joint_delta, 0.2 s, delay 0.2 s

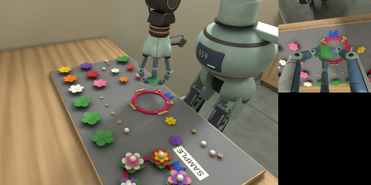R joints -9 32 122 -3 20 -42, 388 66 84, 0 0 -100, 59 81 0, 36, tips 0 -26 147, 22 13 147, -23 14 147. Torso joints 291. Base. Camera 752 558 437, -44 -70 -56, -86 50 5

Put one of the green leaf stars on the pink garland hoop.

R492526521486453533485t500503499i496497498m504497498 B500500500
